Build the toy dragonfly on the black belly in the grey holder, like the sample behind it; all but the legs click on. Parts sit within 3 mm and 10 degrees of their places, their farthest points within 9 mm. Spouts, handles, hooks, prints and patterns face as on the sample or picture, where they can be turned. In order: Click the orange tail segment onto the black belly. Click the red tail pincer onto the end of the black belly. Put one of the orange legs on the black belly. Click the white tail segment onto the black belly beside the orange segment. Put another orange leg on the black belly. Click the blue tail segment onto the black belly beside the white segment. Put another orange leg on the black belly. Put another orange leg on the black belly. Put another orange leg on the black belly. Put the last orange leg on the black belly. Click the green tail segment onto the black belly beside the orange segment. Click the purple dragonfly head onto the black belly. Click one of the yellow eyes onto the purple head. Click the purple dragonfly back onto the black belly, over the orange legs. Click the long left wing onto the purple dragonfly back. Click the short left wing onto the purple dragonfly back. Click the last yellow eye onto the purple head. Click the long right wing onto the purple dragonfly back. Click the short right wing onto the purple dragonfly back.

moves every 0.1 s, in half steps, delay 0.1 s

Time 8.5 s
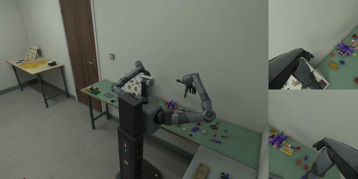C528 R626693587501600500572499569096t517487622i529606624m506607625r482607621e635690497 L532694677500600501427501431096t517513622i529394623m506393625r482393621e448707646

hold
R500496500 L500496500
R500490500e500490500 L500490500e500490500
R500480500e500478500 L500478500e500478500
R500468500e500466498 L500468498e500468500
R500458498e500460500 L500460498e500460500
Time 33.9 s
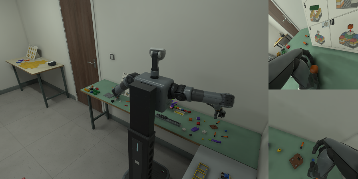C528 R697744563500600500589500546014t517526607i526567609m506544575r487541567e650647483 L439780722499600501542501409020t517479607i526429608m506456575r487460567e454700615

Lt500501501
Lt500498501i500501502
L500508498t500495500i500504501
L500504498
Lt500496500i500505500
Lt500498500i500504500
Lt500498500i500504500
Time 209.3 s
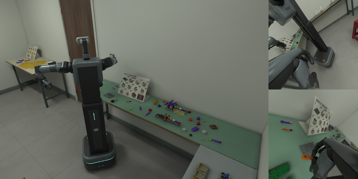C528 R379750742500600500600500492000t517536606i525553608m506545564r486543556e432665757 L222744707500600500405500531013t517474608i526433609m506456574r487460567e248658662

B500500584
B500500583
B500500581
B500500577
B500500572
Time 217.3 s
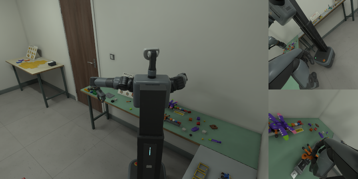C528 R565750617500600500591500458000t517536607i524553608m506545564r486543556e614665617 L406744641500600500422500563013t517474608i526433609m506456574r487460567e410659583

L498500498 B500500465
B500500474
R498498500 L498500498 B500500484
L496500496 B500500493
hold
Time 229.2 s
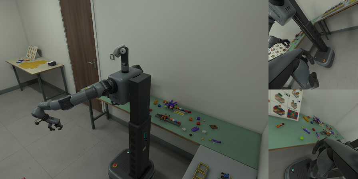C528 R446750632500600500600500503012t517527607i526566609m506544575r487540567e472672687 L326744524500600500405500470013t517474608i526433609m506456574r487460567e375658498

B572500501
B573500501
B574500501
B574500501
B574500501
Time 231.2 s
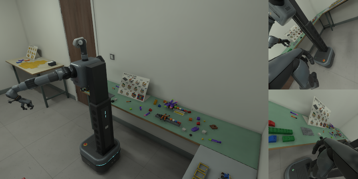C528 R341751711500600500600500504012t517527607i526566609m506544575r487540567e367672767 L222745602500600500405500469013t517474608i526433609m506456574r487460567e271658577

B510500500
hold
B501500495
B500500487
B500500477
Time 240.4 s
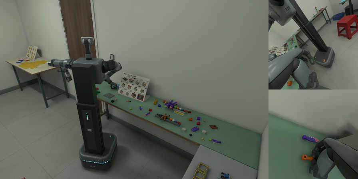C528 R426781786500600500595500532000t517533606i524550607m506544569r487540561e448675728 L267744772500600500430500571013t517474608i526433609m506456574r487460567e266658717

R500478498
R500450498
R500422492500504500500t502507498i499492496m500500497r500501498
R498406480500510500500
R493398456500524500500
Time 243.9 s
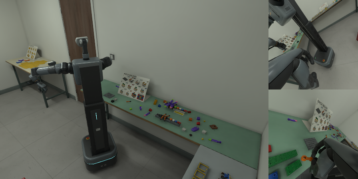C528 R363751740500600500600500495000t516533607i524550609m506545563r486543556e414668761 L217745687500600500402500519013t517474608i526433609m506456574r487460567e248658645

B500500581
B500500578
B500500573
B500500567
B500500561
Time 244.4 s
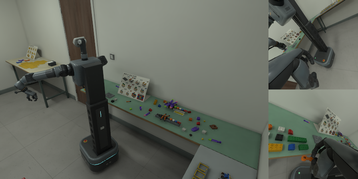C528 R338751731500600500597500523000t516533607i524550609m506545563r486543556e381668766 L214745639500600500400500491013t517474608i526433609m506456574r487460567e255658607

B500500555
Rt503507497i499492495 L500498502 B500500548
B500500539
R502500502 B500500530
L502500504 B500500521
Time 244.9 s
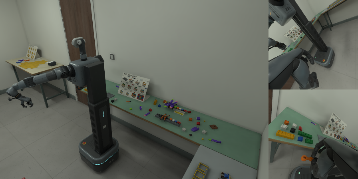C528 R324751723500600500591500541000t516533607i524550609m506545563r486543556e358668764 L218744609500600501404500473013t517474608i526433609m506456574r487460567e266658584

R502500502500502500500 B500500512
R502500502 L500498504
hold
hold
hold
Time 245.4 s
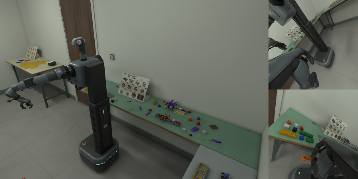C528 R322751721500600500590500543000t516533607i524550609m506545563r486543556e353668764 L220744605500600500405500470013t517474608i526433609m506456574r487460567e269658579

hold
B499500500
B496500500
B490500500
B483500500
B477500500
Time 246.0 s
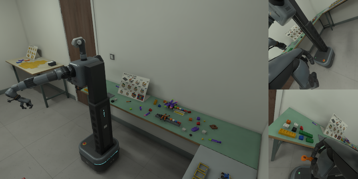C528 R324751720500600500590500543000t516533607i524550609m506545563r486543556e357668761 L221745604500600500405500470013t517474608i526433609m506456574r487460567e272658577

B471500500
B465500500
B460500500
B455500500
B450500500
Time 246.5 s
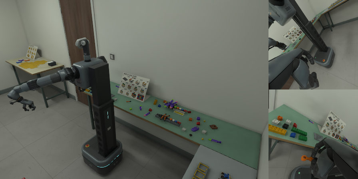C528 R337751710500600500590500543000t516533607i524550609m506545563r486543556e368668752 L234744594500600500405500470013t517474608i526433609m506456574r487460567e283658568

B445500500
B441500500
B437500500
B434500500
B432500500
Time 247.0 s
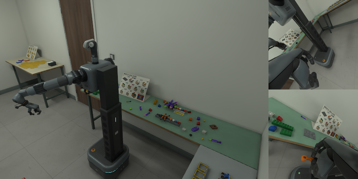C528 R360751692500600500590500543000t516533607i524550609m506545563r486543556e392668734 L258744576500600500405500470013t517474608i526433609m506456574r487460567e307658550

B429500500
B427500499
B426500499
B426500499
B426500500
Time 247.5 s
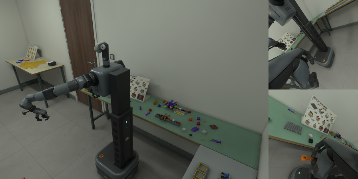C528 R391751668500600500591500543000t516533607i524550609m506545563r486543556e422668711 L288744553500600500405500470013t517474608i526433609m506456574r487460567e337658527

B426500500
B427500500
B429500500
Rt504507497 B430500500
B432500500
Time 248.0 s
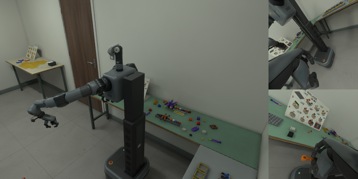C528 R422750644500600500591500542000t516533607i524550609m506545563r486543556e453668687 L319744528500600500405500470013t517474608i526433609m506456574r487460567e368658503

B435500499
B439500499
B443500500
B447500500
B452500500
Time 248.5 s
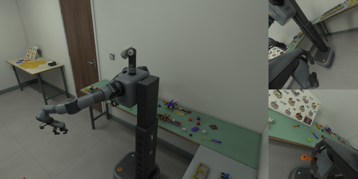C528 R449750623500600501591500542000t517533607i524550609m506545563r486543556e481668666 L346744508500600500405500470013t517474608i526433609m506456574r487460567e395658482

B457500500
B462500500
B467500500
B474500500
B480500500
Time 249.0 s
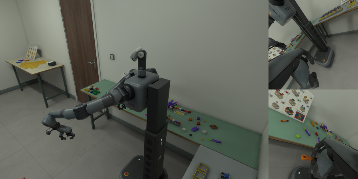C528 R468750609500600501591500542000t518533607i524550609m506545563r486543556e500668650 L365744493500600500405500470013t517474608i526433609m506456574r487460567e415658466

B485500500
B491500500
B497500498
B500500493
B501500484
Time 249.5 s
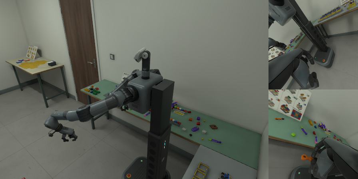C528 R473750605500600501591500542000t518533607i524550609m506545563r486543556e504668648 L369744490500600500404500470013t517474608i526433609m506456574r487460567e418658464

B501500474
L502498504 B500500464
R504500502 L502498504 B500500456
B500500448
B500500442
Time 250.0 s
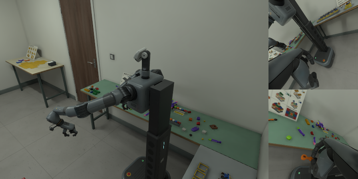C528 R480751611500600500594500533000t518533607i524550609m506545563r486543556e515668650 L365744507500600501402500480013t517474608i526433609m506456574r487460567e411658476

L500500502 B500500436
L500500502 B500500430
B500500425
L502498502 B500500421
B500500418
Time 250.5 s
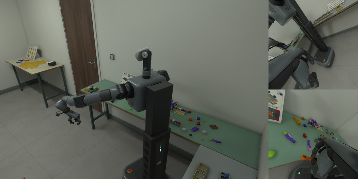C528 R500751621500600500600500509000t518533607i524550609m506545563r486543556e544668650 L363744547500600500400500504013t517474608i526433609m506456574r487460567e401659506

R502500500 B500500417
B500500416
B500500416
B500500418
B500500420
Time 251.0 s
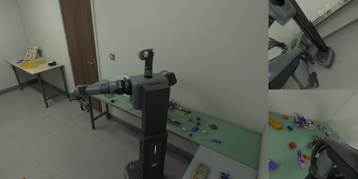C528 R527751625500600500598500479000t518533607i524550609m506545563r486543556e578668640 L375744597500600500406500534013t517474608i526433609m506456574r487460567e398659546

B500500425
B500500429
B500500435
B500500441
L498500498 B500500449
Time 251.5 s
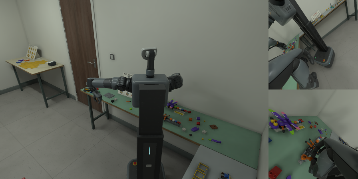C528 R552751622500600500588500453000t518533607i524550609m506545563r486543556e605668622 L398744637500600500419500559013t517474608i526433609m506456574r487460567e406659581

B500500457
B500500465
R498498500 L498500498 B500500474
B500500484
R498500500 L498500496 B500500493
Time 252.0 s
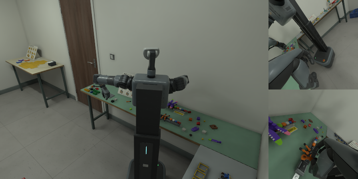C528 R565751618500600500580500440000t518533607i524550609m506545563r486543556e617668610 L415744655500600500429500570013t517474608i526433609m506456574r487460567e415659599

R498500500
hold
hold
Rt501508497i499492494
hold
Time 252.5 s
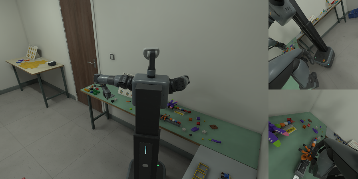C528 R566751617500600500579500439000t518533607i524550609m506545563r486543556e618668609 L416744656500600500430500571013t517474608i526433609m506456574r487460567e415658600

hold
R496500490500514500500
R494498482500530500500
R492498472500544500500
R490502466500556500500
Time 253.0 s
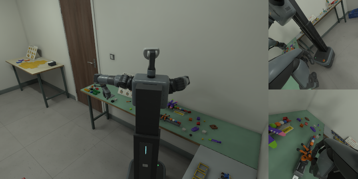C528 R565750616500600500572500431000t516533607i524550608m506545563r486543556e619669608 L416744656500600500430500571013t517474608i526433609m506456574r487460567e415658600

R488508460500564500500
R485518458500566500500
R488540464500556502500
R492562474500542502500
R496564484498524500500
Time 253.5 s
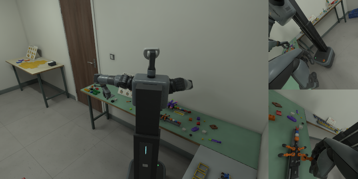C528 R562755606500600501526500403000t516533607i524550608m506545563r486543556e625677601 L416744656500600500430500571013t517474608i526433609m506456574r487460567e415658600

R498552492500510500500
R498534498
R498516500
R500506500
hold
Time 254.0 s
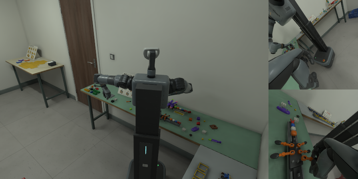C528 R561767604500600500515500401000t516533607i524550608m506545563r486543556e624683598 L416744656500600500430500571013t517474608i526433609m506456574r487460567e415658600

hold
hold
R500502502500512500500
R500504504500520500500
R500508502500516500500
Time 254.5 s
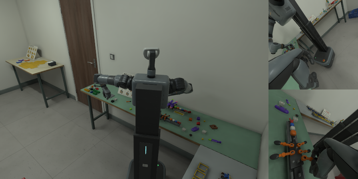C528 R561767604500600500509500400000t516533607i524550608m506545563r486543556e625683597 L416744656500600500430500571013t517474608i526433609m506456574r487460567e415658600

R500508500t504507498
R500508500
R500510500
R500510498
R498508496
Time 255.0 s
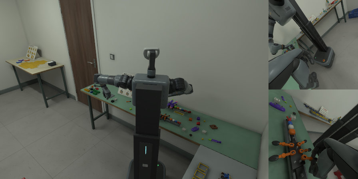C528 R561770604500600500505500400000t517533608i524550608m506545563r486543556e625685596 L416744656500600500430500571013t517474608i526433609m506456574r487460567e415658600

R498508496
R500508496
R500506498
R500504500
R500504502
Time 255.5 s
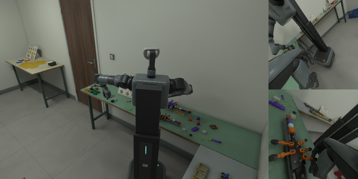C528 R561772604500600500505500400000t517533608i524550608m506545563r486543556e624686596 L416744656500600500430500571013t517474608i526433609m506456574r487460567e415658600

R502504502
hold
hold
hold
hold
R500496500
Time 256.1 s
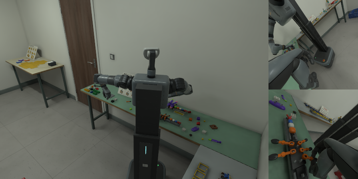C528 R561772604501600500505500400000t517533608i524550608m506545563r486543556e624686596 L416744656500600500430500571013t517474608i526433609m506456574r487460567e415658600

R500492500
R500490500
R500488500
R500490500
R500494500t502508496
